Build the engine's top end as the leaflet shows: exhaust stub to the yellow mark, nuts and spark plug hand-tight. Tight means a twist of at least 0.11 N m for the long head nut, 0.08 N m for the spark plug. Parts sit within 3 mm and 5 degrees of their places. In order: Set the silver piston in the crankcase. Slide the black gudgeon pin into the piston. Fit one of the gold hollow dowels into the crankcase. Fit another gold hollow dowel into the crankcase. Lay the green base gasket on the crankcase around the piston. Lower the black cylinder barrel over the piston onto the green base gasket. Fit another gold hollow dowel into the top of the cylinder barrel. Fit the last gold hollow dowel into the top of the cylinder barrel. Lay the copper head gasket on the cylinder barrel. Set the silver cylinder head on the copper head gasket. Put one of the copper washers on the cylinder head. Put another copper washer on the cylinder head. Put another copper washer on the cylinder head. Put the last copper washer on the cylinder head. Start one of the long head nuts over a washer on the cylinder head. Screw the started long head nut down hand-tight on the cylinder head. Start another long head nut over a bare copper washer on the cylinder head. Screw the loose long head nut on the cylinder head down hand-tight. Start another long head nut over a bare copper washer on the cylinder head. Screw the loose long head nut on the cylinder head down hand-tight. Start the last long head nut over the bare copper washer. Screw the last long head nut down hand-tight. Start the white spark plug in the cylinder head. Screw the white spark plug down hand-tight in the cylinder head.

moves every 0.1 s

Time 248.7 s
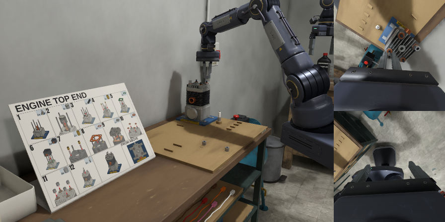C515 R684522586500600500595500530110e748461540 L553553598500600500401500510013e597474536

L500504498
L501505499
L501505499
L500505499
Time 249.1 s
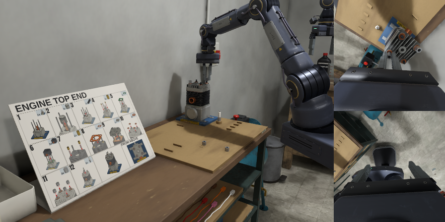C515 R684522586500600500595500530110e748461540 L553555598500600500401500510013e597474537

L500504499
L501504499
hold
hold
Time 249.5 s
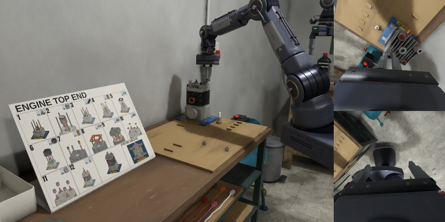C515 R684522586500600500595500530110e748461540 L553556598500600500401500510013e596474537

L500501499500523500500
L500501499500546500500
L500501499500558500500
L500501500500559500500
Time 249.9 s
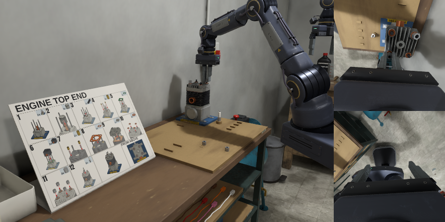C515 R684522586500600500595500530110e748461540 L552556598500600500424500565013e594474535

L500501500500560500500
L500500500500561500500
L500500500500559500500
L500500500500558500500
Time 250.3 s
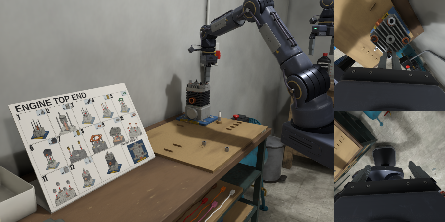C515 R684522586500600500595500530110e748461540 L552556598500600500497500600013e590475533

L501500500500560500500
L501500500500560500500
L501500500499560500500
L501500500499558500500
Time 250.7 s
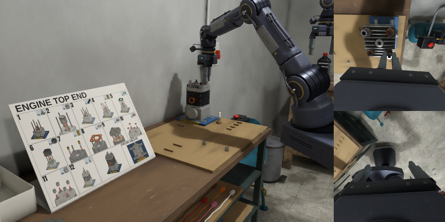C515 R684522586500600500595500530110e748461540 L552556598499600500572500570013e586476530

L501500500499560499500e487506495
L501500500500560499500
L501500500500559500500
L501500500500558500500
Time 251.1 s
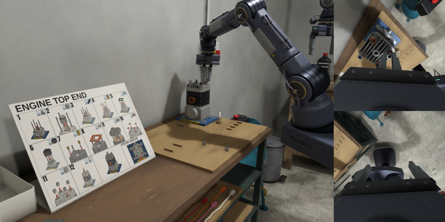C515 R684522586500600500595500530110e748461540 L553556598500600500600500493013e582478528

L501500499500558500500
L501500499500559500500
L501500499500560500500
L501500499500559500500
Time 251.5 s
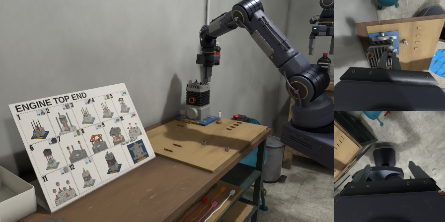C515 R684522586500600500595500530110e748461540 L553556598499600500561500421013e579479526

L501500499500559500500
L501500499500558500500
L501500499499558500500
L500500499499558500500
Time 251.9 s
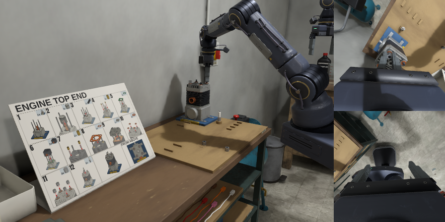C515 R684522586500600500595500530110e748461540 L553556598499600500483500401013e575481524

L500500499499558499500
L500500499500554499510
L500500499500536500509
hold
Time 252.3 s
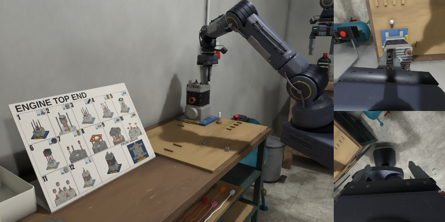C515 R684522586500600500595500530110e748461540 L553557598500600500428500430016e573483523

hold
hold
L501499499500500500500
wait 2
L501499499500476500500
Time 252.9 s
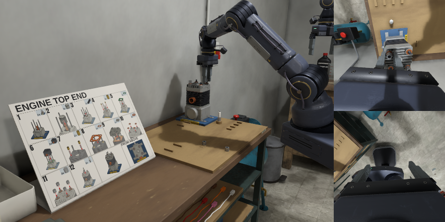C515 R684522586500600500595500530110e748461540 L552557598500600500428500430022e573483523

L501499499500451500500
L502498500501439500500
L501499499501439501500e506496503
L501499499500438501500
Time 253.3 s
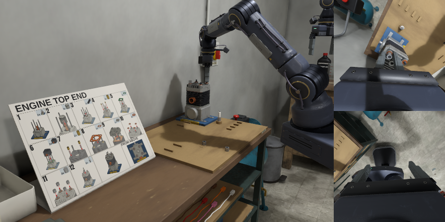C515 R684522586500600500595500530110e748461540 L553557598500600500496500400022e575481524

L501499499500438500500
L501498500500438500500
L501499499500438500500
L501499499500439500500
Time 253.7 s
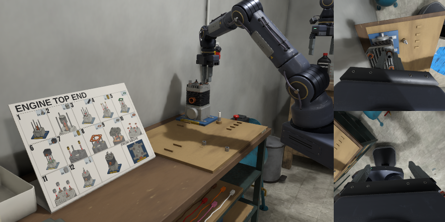C515 R684522586500600500595500530110e748461540 L553557598500600500574500433022e579479526

L501499499500439501500
L501499499500438501500
L501499499500439500500
L500499499501438500500
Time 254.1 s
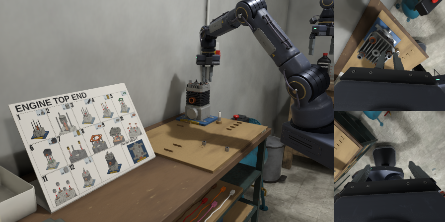C515 R684522586500600500595500530110e748461540 L553557598500600500599500513022e583477528

L500499499500438501500
L501499499500438501500
L501500499500439500500
L501500499501438500500
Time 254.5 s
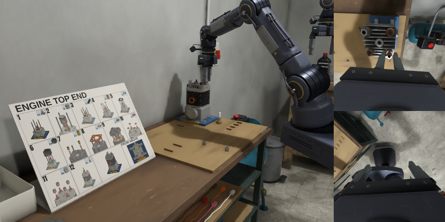C515 R684522586500600500595500530110e748461540 L553557598500600499554501584022e587476531

L501499499501437500500
L501499499500438500500
L501499499500438500500
L501499499500440501500
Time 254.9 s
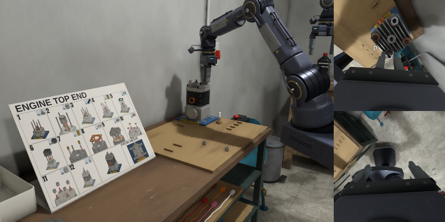C515 R684522586500600500595500530110e748461540 L553557598500600500470500595022e591475533

L501499499500438501500e508499505
L501499499500438501500
L500499499500442500478
L500499500501463500500
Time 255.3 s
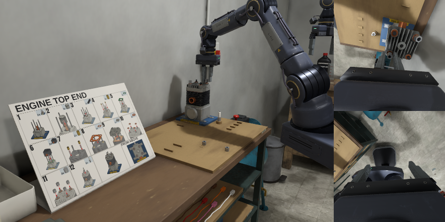C515 R684522586500600500595500530110e748461540 L553557598500600499408500540022e594474536

hold
hold
hold
hold
L501499499500525500500
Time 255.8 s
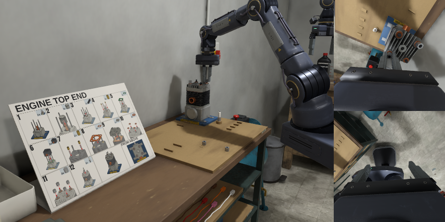C515 R684522586500600500595500530110e748461540 L553557598500600500404500527013e595474536

L501499499500549500500
L500499499500562500500
L500499499500562500500
L500499499500563500500
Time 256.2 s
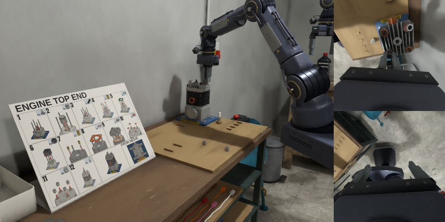C515 R684522586500600500595500530110e748461540 L553557598500600500450500586013e591475533

L500499499500563500500
L500499499500562500500
L500498499499563500500
L500498499499563500500
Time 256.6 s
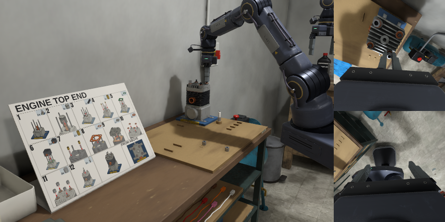C515 R684522586500600500595500530110e748461540 L553557598500600500536500593013e587476531

L500498499500562500500
L501498499500562500500
L501498499500562500500
L501498499499562500500
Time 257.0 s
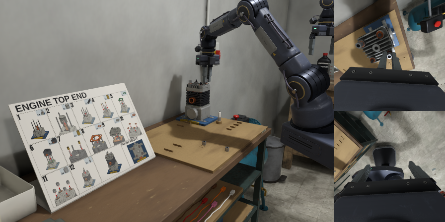C515 R684522586500600500595500530110e748461540 L553557598500600500595500532013e583477528

L501498499499564500500
L501498500500563500500
L501498500500563500500
L501498499500563500500
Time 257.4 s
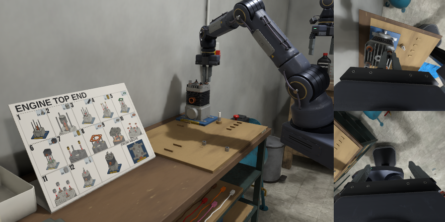C515 R684522586500600500595500530110e748461540 L552557598500600500585500447013e580479527

L501498499500563500500
L501498499500563500500
L501498499499562500500
L501498499499562500500e488509497
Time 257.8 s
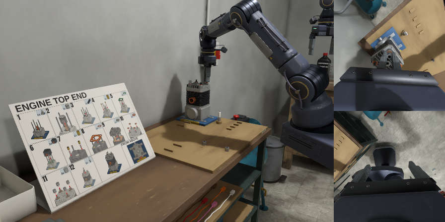C515 R684522586500600500595500530110e748461540 L552557598500600500511500401013e576480525

L501498499500562499500
L501498499500563499500
L501498499500558500510
L501498499500539500509
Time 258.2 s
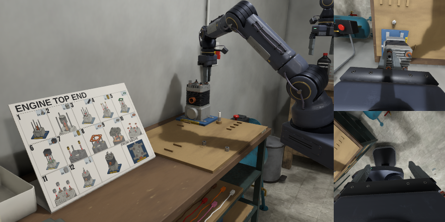C515 R684522586500600500595500530110e748461540 L552557598500600500432500427013e572483523

hold
hold
hold
hold
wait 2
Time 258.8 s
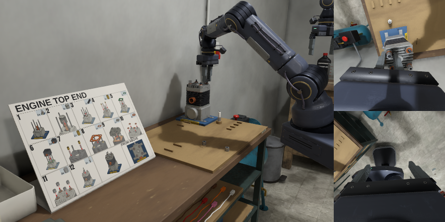C515 R684522586500600500595500530110e748461540 L552557598500600500423500437022e572484523

L501499499500476500500
L501499499500452500500
L501499500500440500500
L501499499500439500500
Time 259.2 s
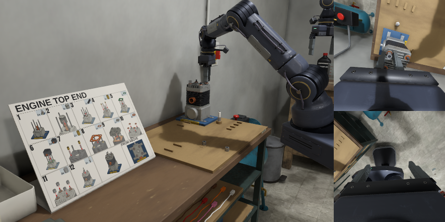C515 R684522586500600500595500530110e748461540 L553557598500600500466500406022e574482524

L500499499500438501500
L500499499500439501500
L501499499500439501500
L501499499500438500500
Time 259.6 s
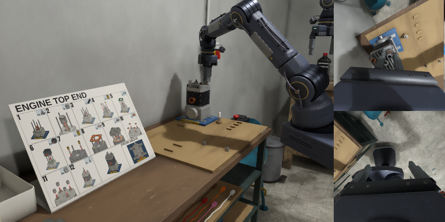C515 R684522586500600500595500530110e748461540 L552557598500600500550500413022e578480526

L501499499501438500500
L501499499501439501500
L501499499500439501500
L501499499500439500500
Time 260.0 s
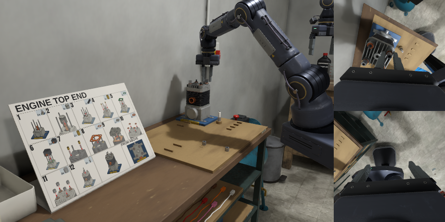C515 R684522586500600500595500530110e748461540 L553557598499600500599501483022e582478528

L501499499500439500500
L501499499500438500500
L501499499500438500500
L501499499501438500500e506498504
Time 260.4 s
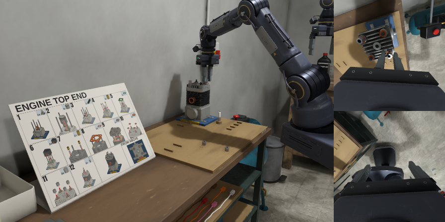C515 R684522586500600500595500530110e748461540 L553557598500600499576500565022e585476530

L501499499501439501500
L500499499500439501500
L501499500500438500500
L501499499500438500500
